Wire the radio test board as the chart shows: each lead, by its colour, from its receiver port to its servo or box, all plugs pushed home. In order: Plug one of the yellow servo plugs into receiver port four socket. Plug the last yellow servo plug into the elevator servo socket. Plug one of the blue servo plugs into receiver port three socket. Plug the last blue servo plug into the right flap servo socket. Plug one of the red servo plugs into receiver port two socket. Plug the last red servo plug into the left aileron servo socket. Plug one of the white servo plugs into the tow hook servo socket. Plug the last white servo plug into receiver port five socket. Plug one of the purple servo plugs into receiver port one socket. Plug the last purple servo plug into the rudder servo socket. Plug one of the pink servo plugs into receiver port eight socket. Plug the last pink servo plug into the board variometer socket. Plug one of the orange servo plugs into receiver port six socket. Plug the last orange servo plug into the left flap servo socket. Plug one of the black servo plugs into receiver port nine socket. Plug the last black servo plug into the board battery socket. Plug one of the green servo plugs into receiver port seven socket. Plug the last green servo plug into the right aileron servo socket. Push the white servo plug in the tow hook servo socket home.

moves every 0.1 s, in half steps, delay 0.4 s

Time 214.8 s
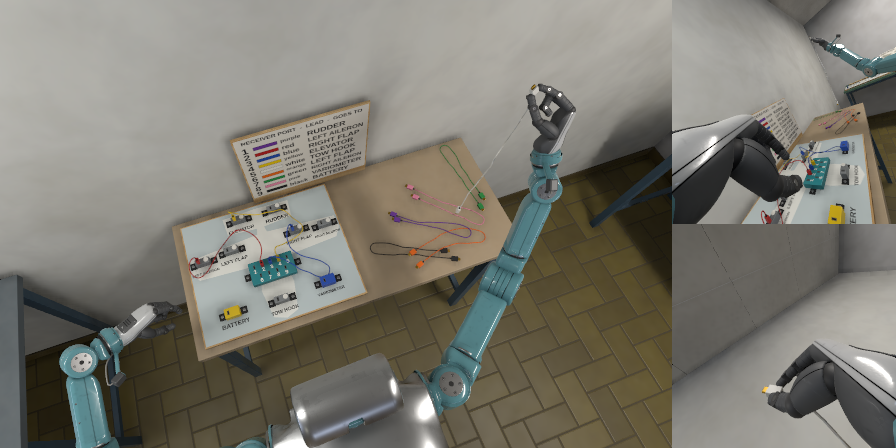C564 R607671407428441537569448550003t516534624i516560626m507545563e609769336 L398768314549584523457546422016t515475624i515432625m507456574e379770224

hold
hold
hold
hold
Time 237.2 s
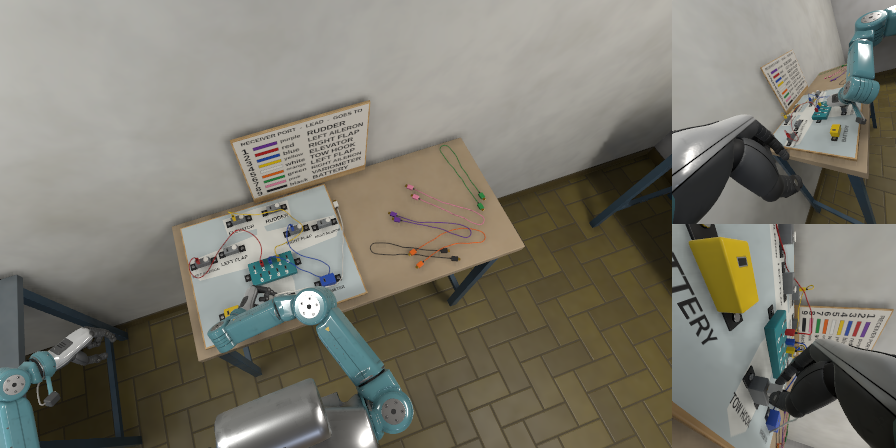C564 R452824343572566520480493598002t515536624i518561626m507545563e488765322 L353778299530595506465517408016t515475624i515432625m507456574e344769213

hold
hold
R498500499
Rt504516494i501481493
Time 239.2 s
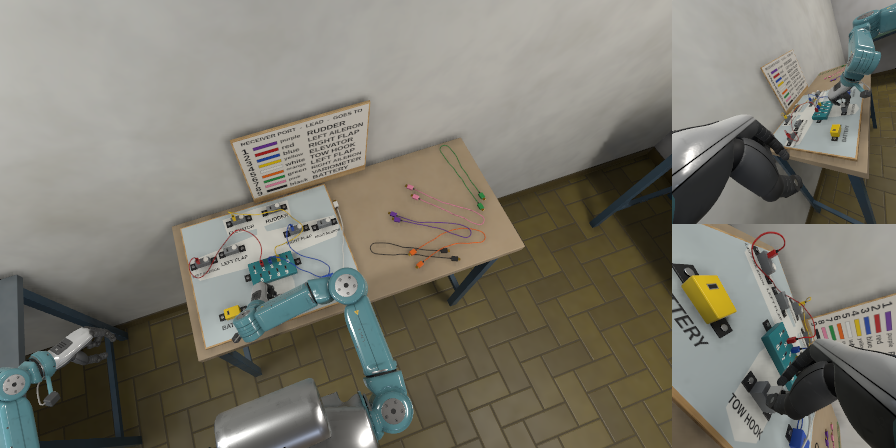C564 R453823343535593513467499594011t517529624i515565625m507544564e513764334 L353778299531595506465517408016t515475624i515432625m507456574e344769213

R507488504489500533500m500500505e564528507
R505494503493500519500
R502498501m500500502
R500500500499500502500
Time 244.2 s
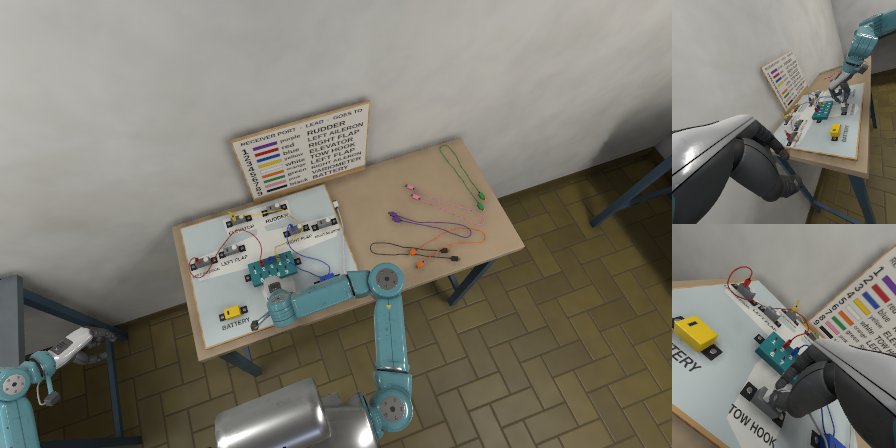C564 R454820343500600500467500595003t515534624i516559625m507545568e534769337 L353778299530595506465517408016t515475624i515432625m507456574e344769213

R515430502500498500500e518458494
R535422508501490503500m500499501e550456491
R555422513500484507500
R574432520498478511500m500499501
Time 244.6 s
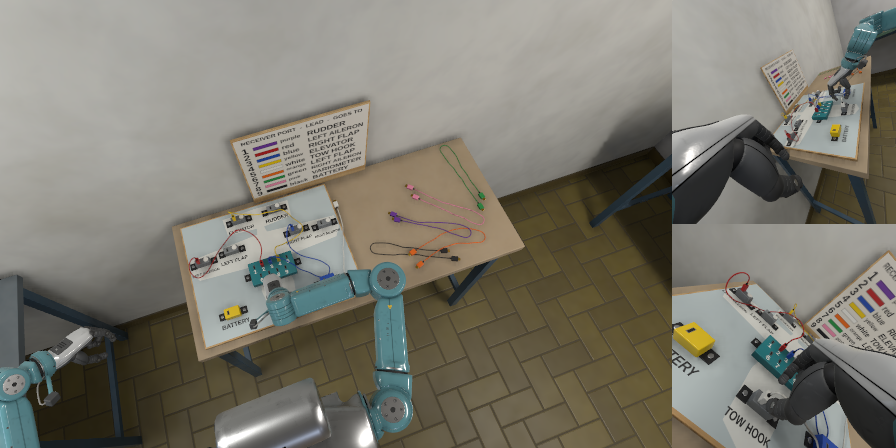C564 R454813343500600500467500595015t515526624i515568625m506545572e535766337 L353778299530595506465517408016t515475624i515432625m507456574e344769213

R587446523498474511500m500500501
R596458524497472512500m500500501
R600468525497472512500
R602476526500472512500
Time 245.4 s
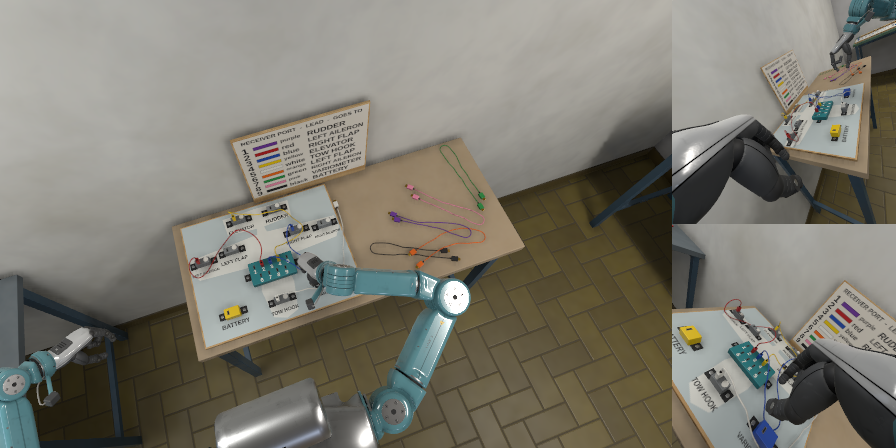C564 R483790350487599497442495581015t515526624i515568625m506544574e571763326 L353778299531595506465517408016t515475624i515432625m507456574e344769213

R602484529498476511500
R601482527499476509500
R602480526500478507500
R599476526500480507500
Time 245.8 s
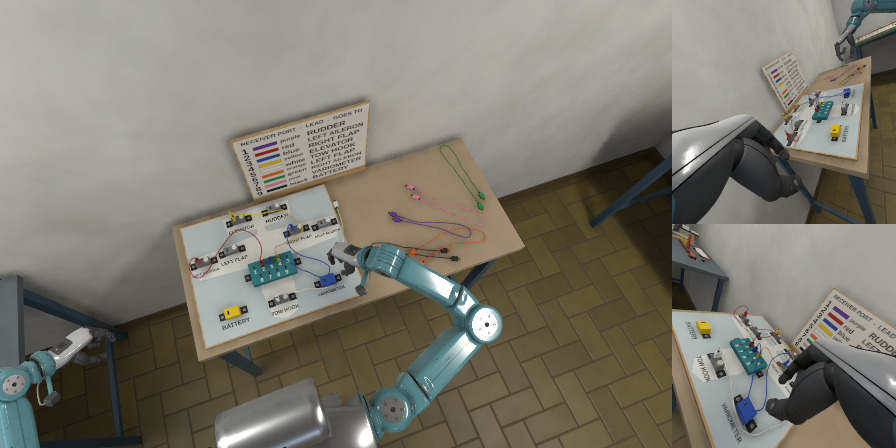C564 R508785356478597492426489567015t515526624i515568625m506544574e593769308 L353778299531595506465517408016t515475624i515432625m507456574e344769213

R591472524499482506500
R557482514
R518494504500496500500
hold
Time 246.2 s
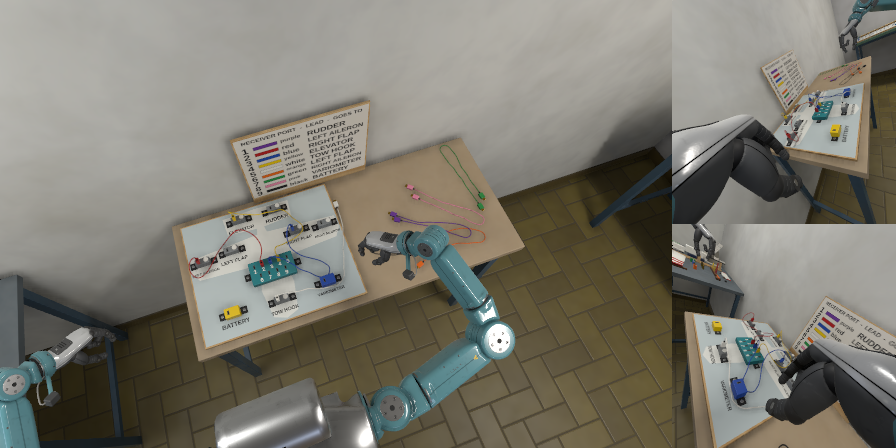C564 R530781362473596488418484554015t515526624i515568625m506544574e597770301 L353778299531595506465517408016t515475624i515432625m507456574e344769213

hold
L501486506500484496500
L503476514504470490500
L504478519505464489500
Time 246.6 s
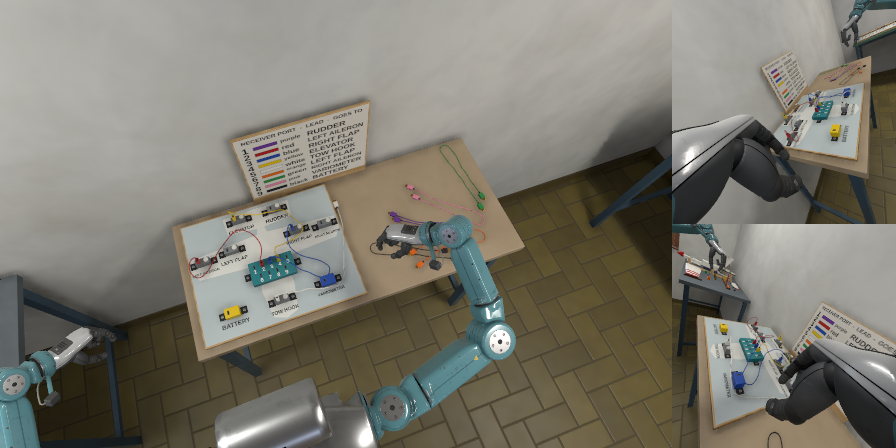C564 R537778363472595486415482550015t515526624i515568625m506544574e597770302 L353778299530595506465517408016t515475624i515432625m507456574e344769213

L506490525505464489500
L507498530505462489500
L509502534505462489500
L510506537505464489500
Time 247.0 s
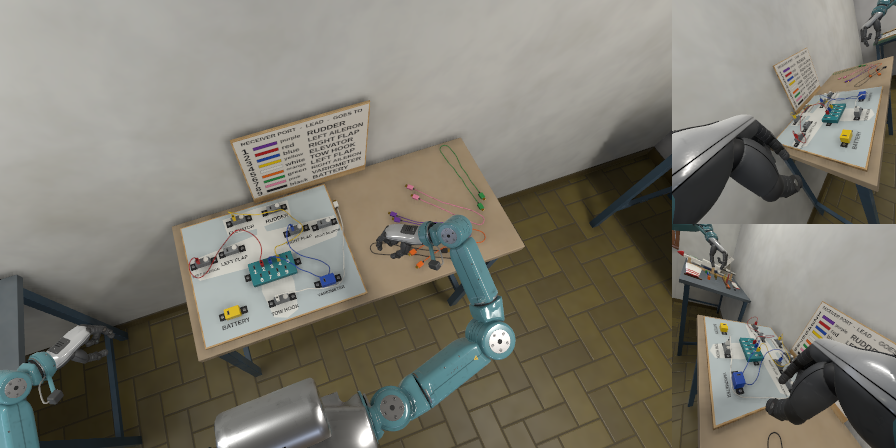C564 R537778363472595486415482550015t515526624i515568625m506544574e597770302 L354775301533593512479520404016t515475624i515432625m507456574e344769212

L511510540506464487500
L511512540506464487500
L512514541505464489500
L513516543505462489500
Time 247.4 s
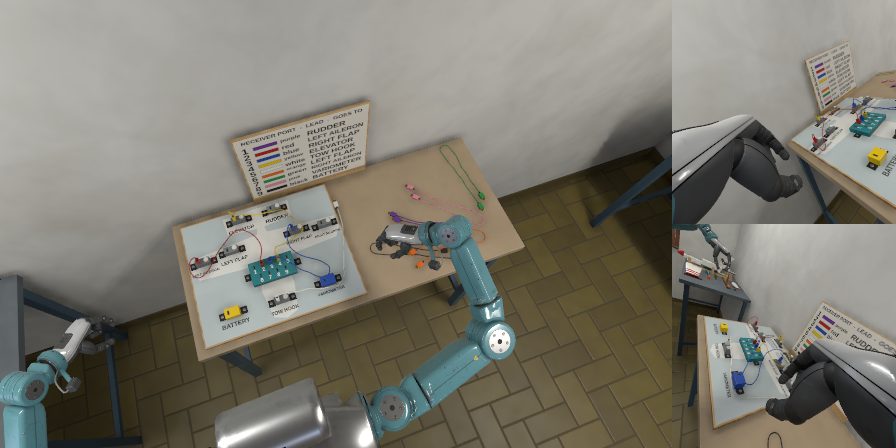C564 R537778363472595486415482550015t515526624i515568625m506544574e597770302 L355774308536590525508523403016t515475624i515432625m507456574e345769209

L512518545505462489500
L514518546505462489500
L514520546503462488500
L514520549505464489500
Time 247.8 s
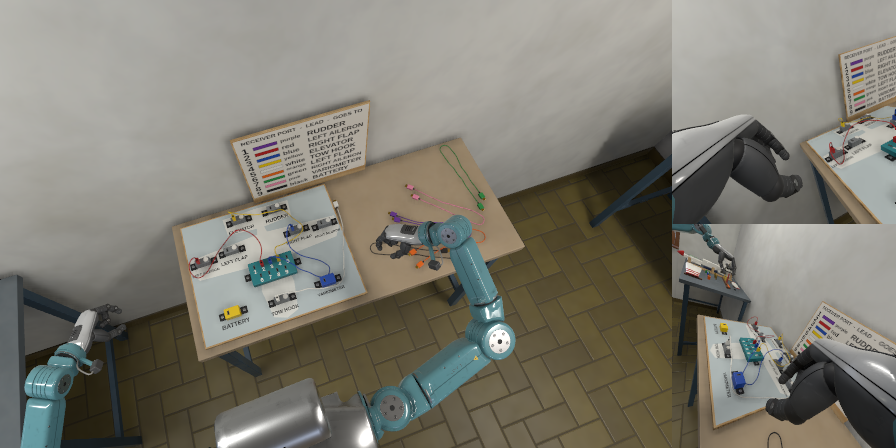C564 R537778363472595486415483550015t515526624i515568625m506544574e597770302 L358777319535585539539524411016t515475624i515432625m507456574e344770211

L515520552505464489500
L515522552506462487500
L515522552506462487500e504498569
L516524554505462489500
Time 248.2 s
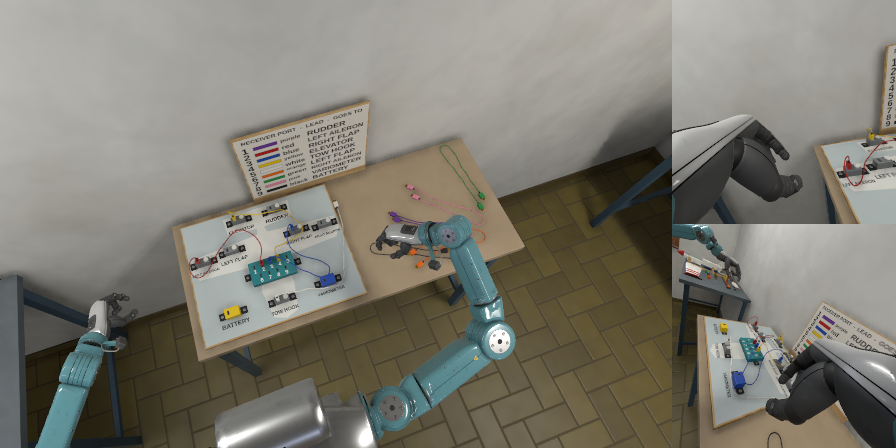C564 R537778363472595486415483550015t515526624i515568625m506544574e597770302 L361781328531582548561522424016t515475624i515432625m507456574e344770216

L516524557505462489500
L516526557505462489500
L518526558505462489500
L519526561505464489500
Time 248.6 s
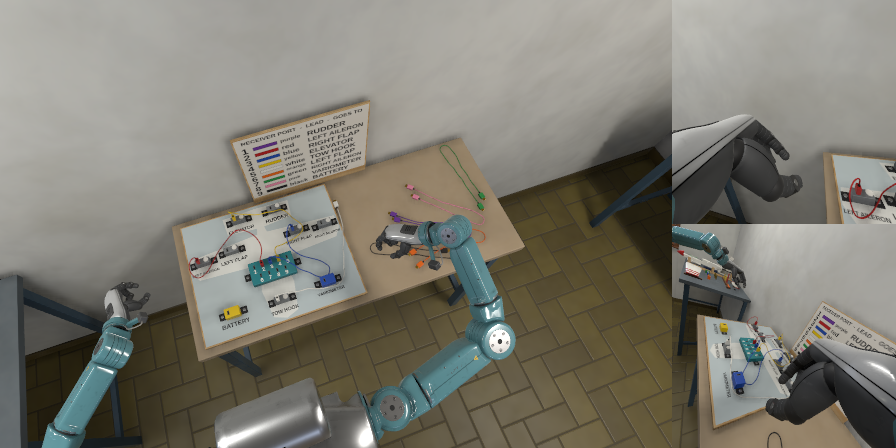C564 R537778363472595486415482550015t515526624i515568625m506544574e597769302 L364786341522577560583518447016t515475624i515432625m507456574e344771234

L519528564504464490500
L520528567504462490500e549506592
L522528570505462489500
L522526578505464489500
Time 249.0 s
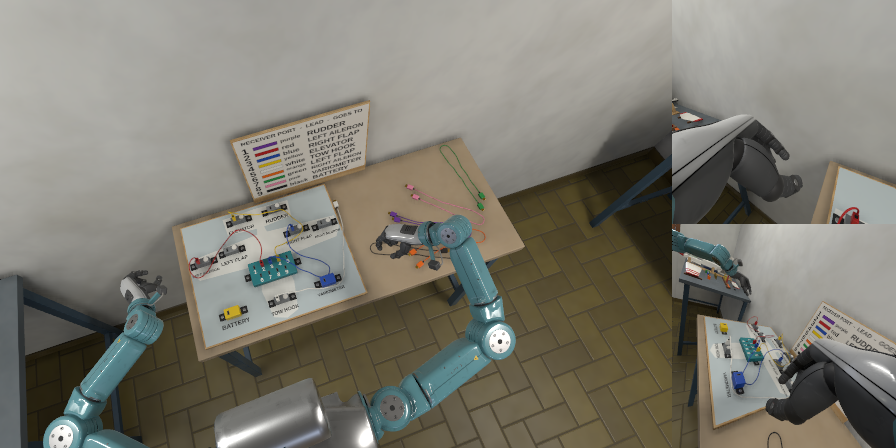C564 R537778363472595486415483550015t515526624i515568625m506544574e597769302 L368792354511574567595511472016t515475624i515432625m507456574e350774253

L522526578505466489500
L514516549503478495500
hold
hold
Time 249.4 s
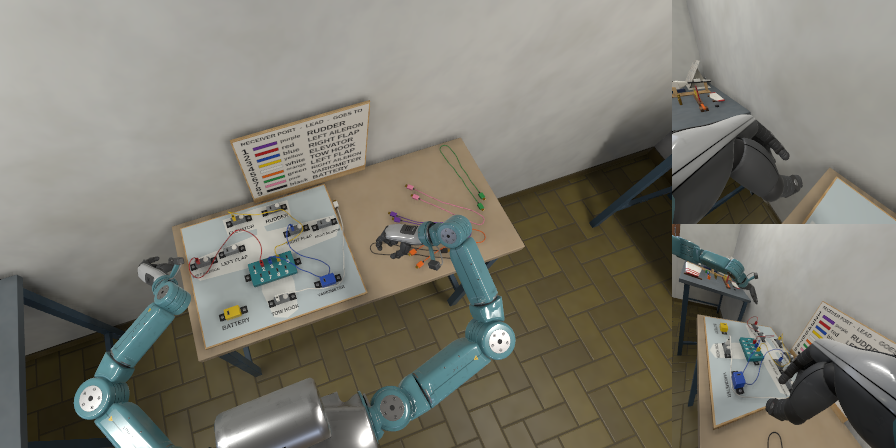C564 R537778363472595486415483550015t515526624i515568625m506544574e597770302 L372798369498572570600503499016t515475624i515432625m507456574e363776273

L498500499
B500499500
B500496500
B500489500
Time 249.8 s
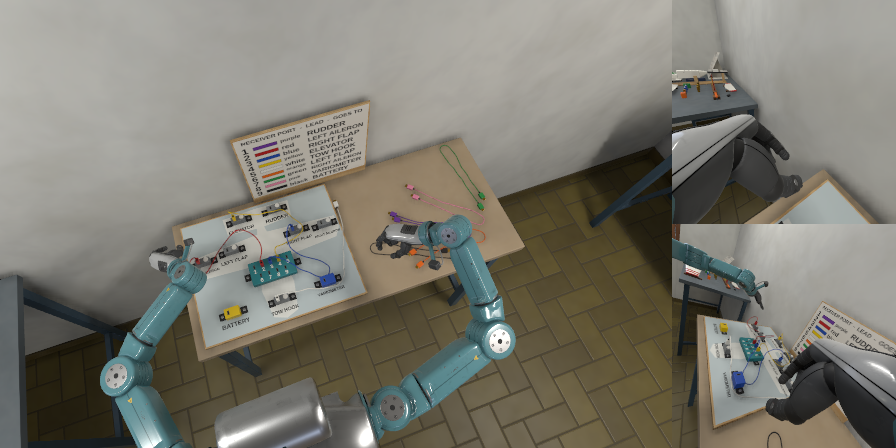C564 R537778363472595486415482550015t515526624i515568625m506544574e597770302 L374800376493571570600500509016t515475624i515432625m507456574e370777280

B500481500
B500473500
B500466500
B500459500
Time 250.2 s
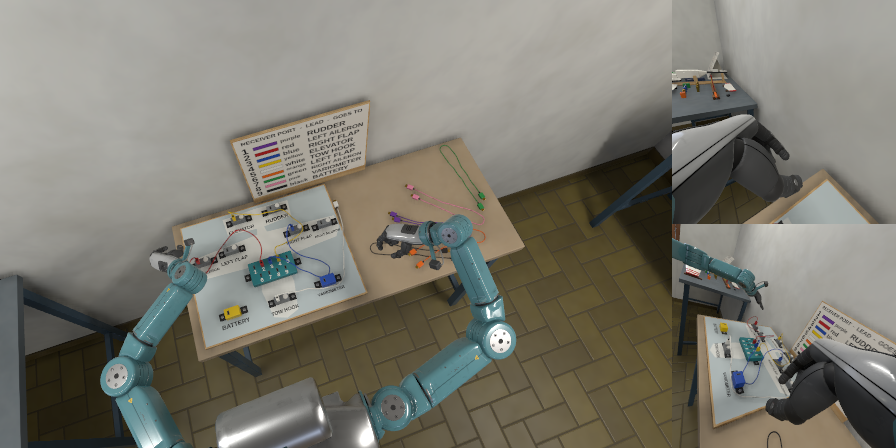C564 R539778364472595486415483550015t515526624i515568625m506544574e599770303 L375800376493571570600500509016t515475624i515432625m507456574e372777281

B500453500
B500448500
B500443500
B499439500
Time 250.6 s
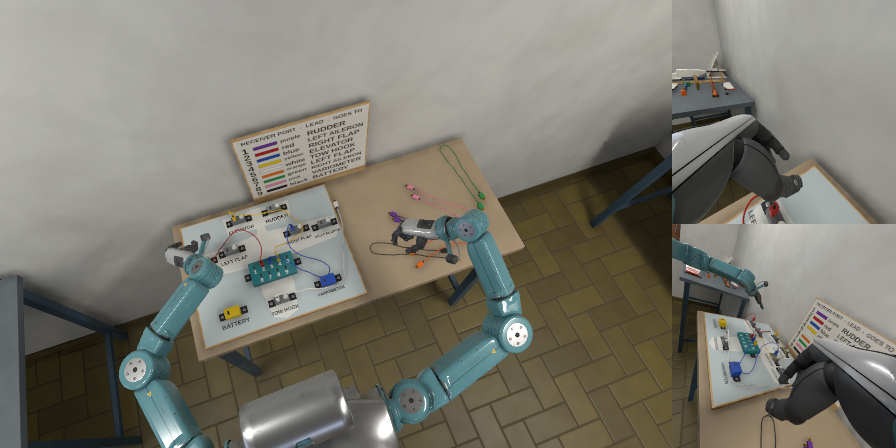C564 R553778369472595486415483550015t515526624i515568625m506544574e612770307 L389800381493571570600500509016t515475624i515432625m507456574e386777285

B499435501
B500433501
B500432500
B500431500
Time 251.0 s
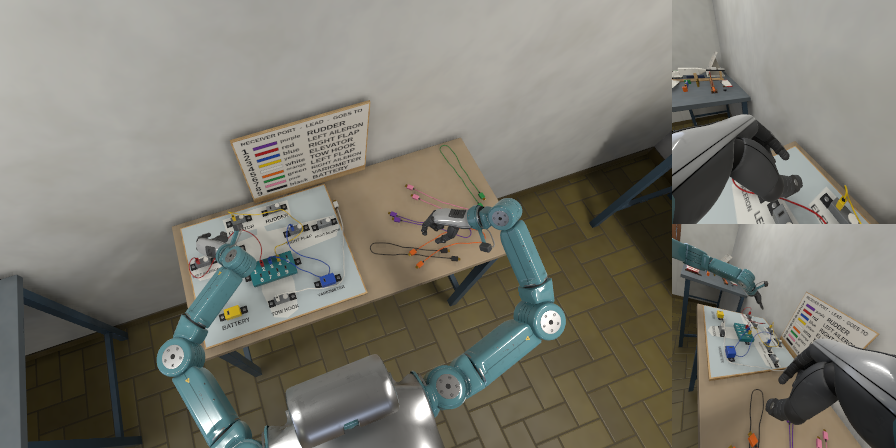C564 R576778377472595486415483550015t515526624i515568625m506544574e636770315 L413800389493571570600500509016t515475624i515432625m507456574e410777293

B500431500
B500432500
B500433500
B500436500
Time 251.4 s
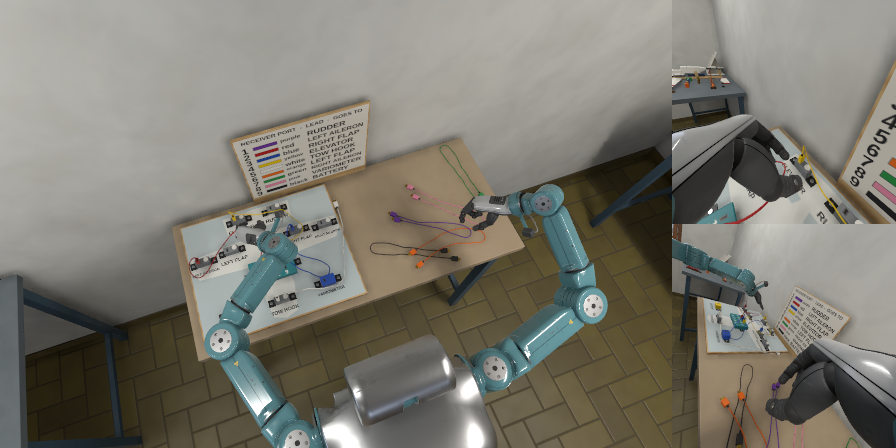C564 R605778387472595486415483550015t515526624i515568625m506544574e665770326 L442800399493571570600500509016t515475624i515432625m507456574e439777303

B499440500
B499445500
B500450500
B500455500
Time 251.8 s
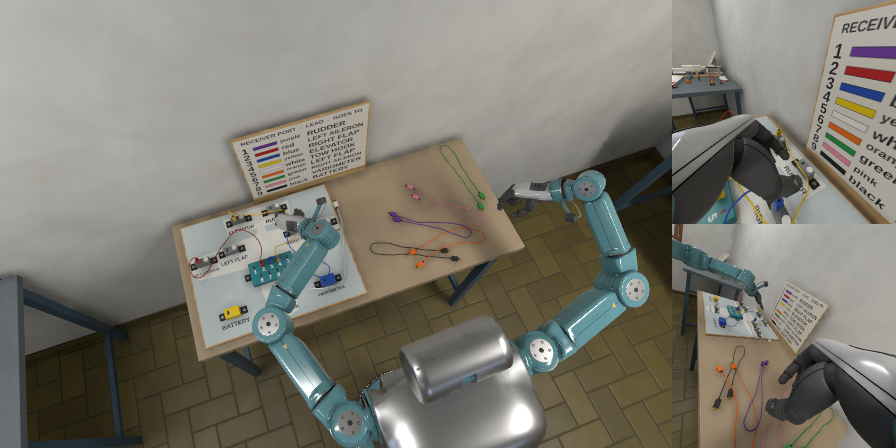C564 R634778397472595486415482550015t515526624i515568625m506544574e693770335 L470800409493571570600501509016t515475624i515432625m507456574e467777313

B500461501
B500468501
B500476500
B500484500
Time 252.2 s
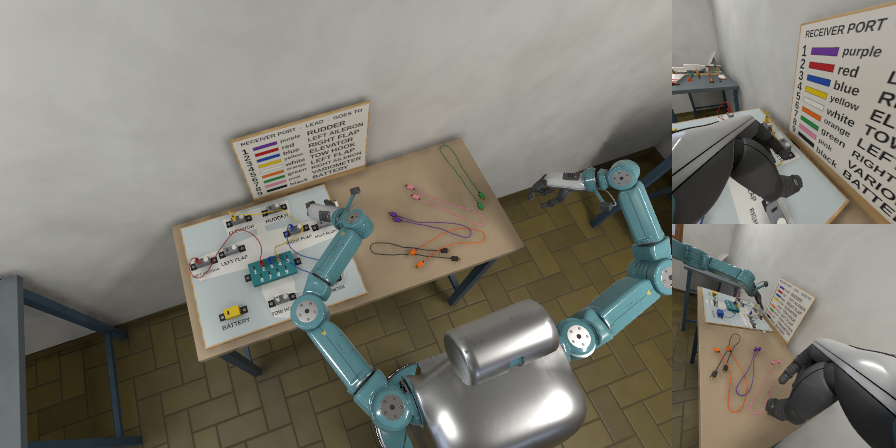C564 R653778403472595486415482550015t515526624i515568625m506544574e710770341 L490800415493571570600501509016t515475624i515432625m507456574e484777319

B500491500
hold
hold
hold
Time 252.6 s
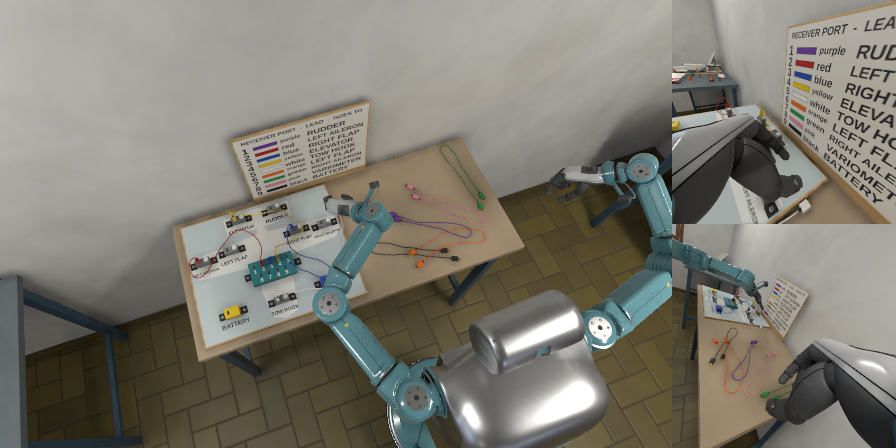C564 R666778408472595486415482550015t515526624i515568625m506544574e726770347 L503800420493571570600501509016t515475624i515432625m507456574e499777324

hold
hold
L502534515502494501500
L503566533504488500500
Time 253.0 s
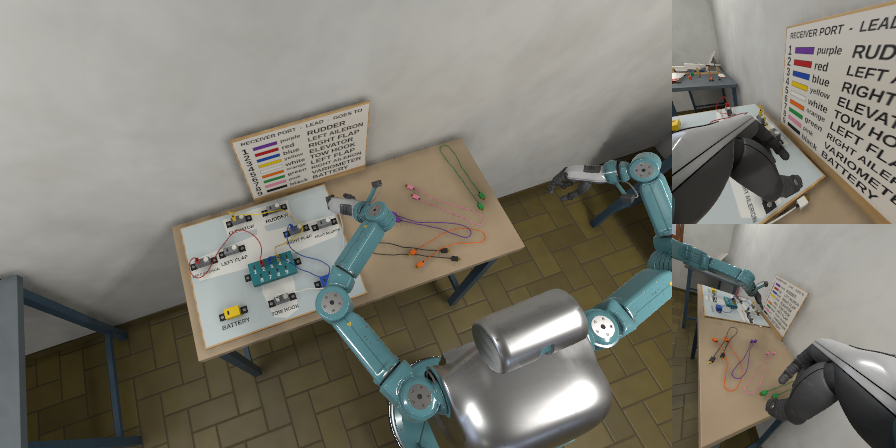C564 R666778408472595486415483550015t515526624i515568625m506544574e726770347 L503800420493571570600500509016t515475624i515432625m507456574e500777324

L508582540506484501500
L508578540508482503500
L508574533508484503500
L506568528508484503500e563526527
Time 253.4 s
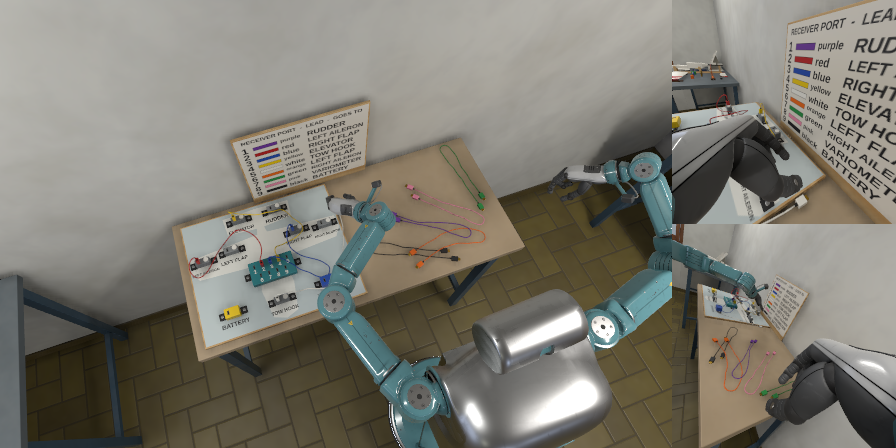C564 R666778408472595486415483550015t515526624i515568625m506544574e726770347 L503807423490570571599500514016t515475624i515432625m507456574e504780327

L504560519506486501500
L503546511504490500500
L502526504
hold
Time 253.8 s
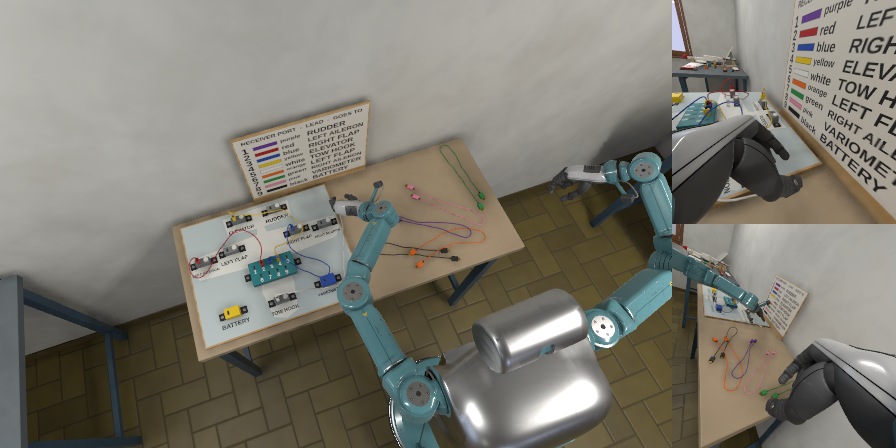C564 R667778408472595486415483550015t515526624i515568625m506544574e726770347 L505823431480566573597501526016t515475624i515432625m507456574e518788334

L500500500
hold
hold
hold
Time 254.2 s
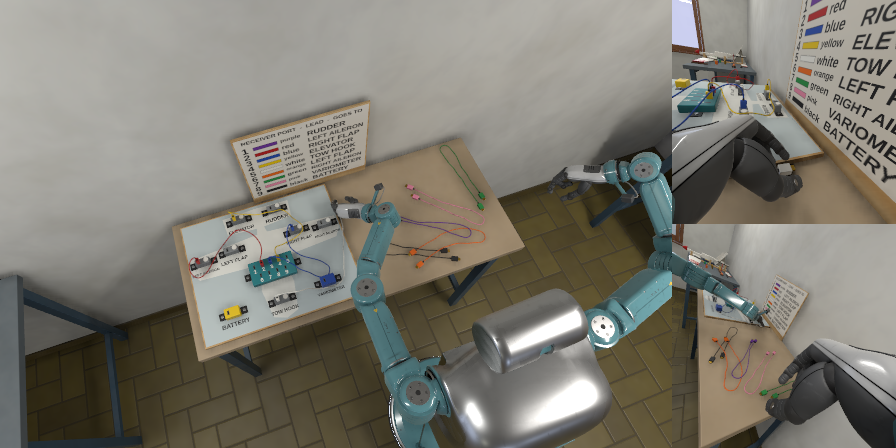C564 R667778408472595486415482550015t515526624i515568625m506544574e726770347 L505829432477564573595500530016t515475624i515432625m507456574e524791336

hold
L497498501
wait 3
L500508500
L499516502
L501520503
L502518501
L500514500
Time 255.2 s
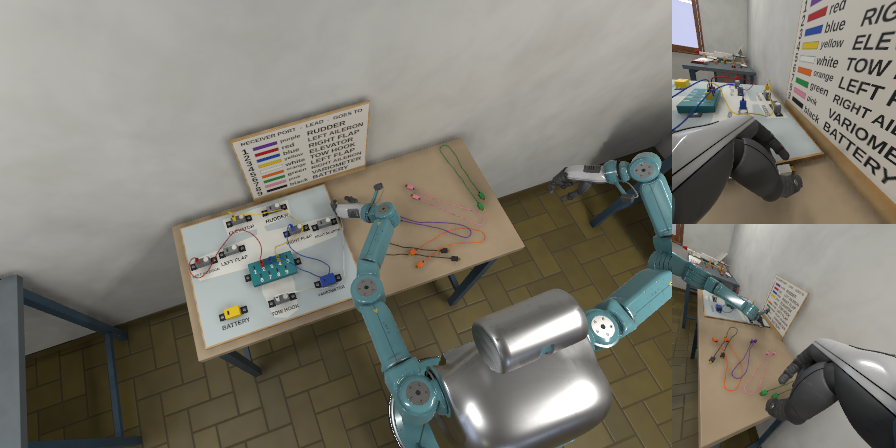C564 R667778408472595486415482550015t515526624i515568625m506544574e726770347 L505829432477564573595500530016t515475624i515432625m507456574e524791336

L500510500
L506506501
L510504504
L512504503
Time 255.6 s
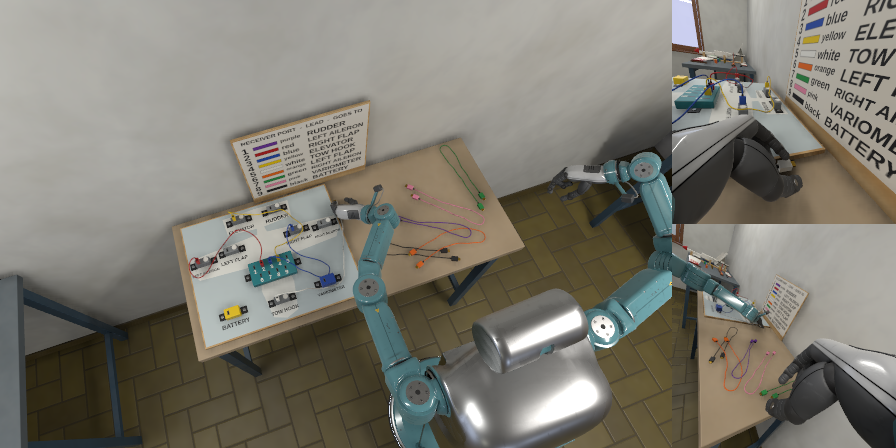C564 R667778408472595486415482550015t515526624i515568625m506544574e726770347 L505833433477564573595500530016t515475624i515432625m507456574e525793336

L512504503i499501500
L514504504
L514504504i499502500
L514504504
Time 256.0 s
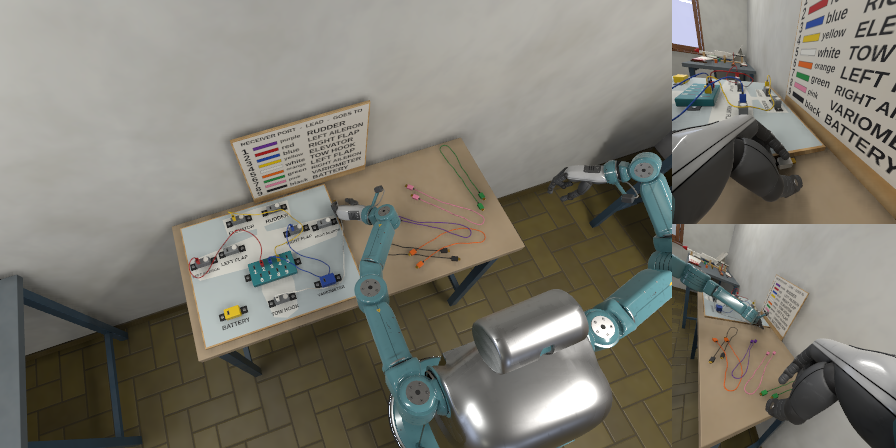C564 R667778408472595486415482550015t515526624i515568625m506544574e726770347 L506833433476564573595501530016t515475624i516431625m507456574e527793336

L512506503
L510502504
L510498504
L506494501i500499500
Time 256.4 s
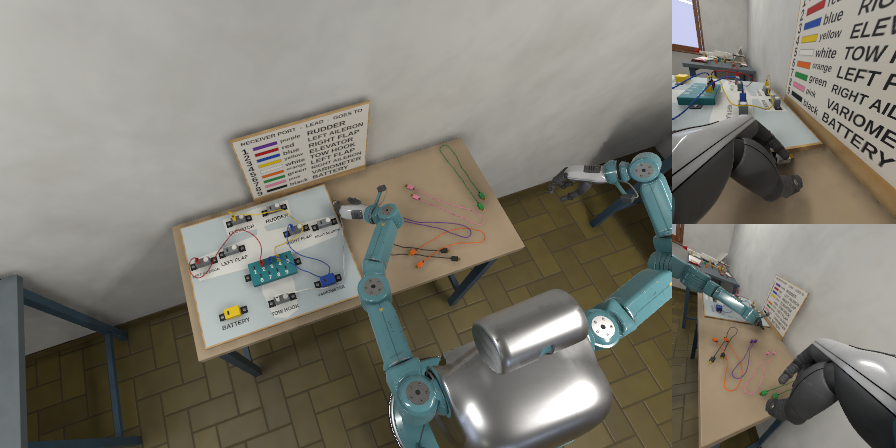C564 R667778408472595486415482550015t515526624i515568625m506544574e726770347 L508833434477564573595501530015t515475624i515432625m507456574e529793337

L503492499
L500486500
L499480497
L500484486504500500500
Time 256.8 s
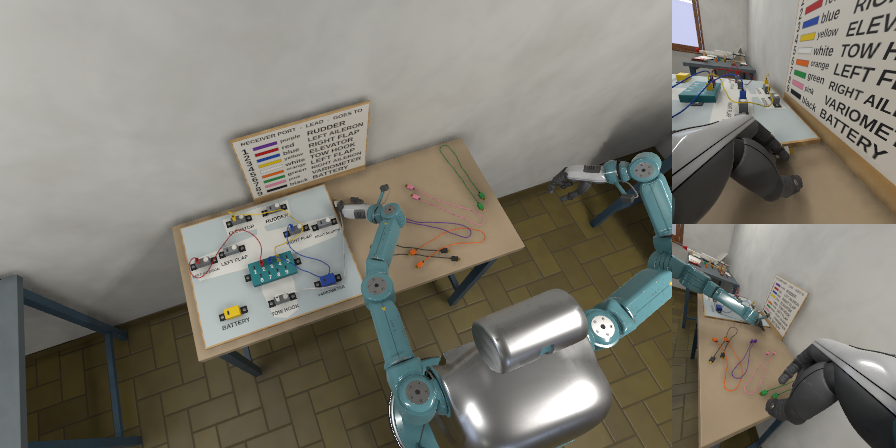C564 R667778408472595486415483550015t515526624i515568625m506544574e726770347 L510834434477564573595500530015t515475624i515433625m507456574e531793337

L498494468506502501500
L497500460506504501500e436508474
L497498460508504503500e444512472
L499498460508502503500e455522470
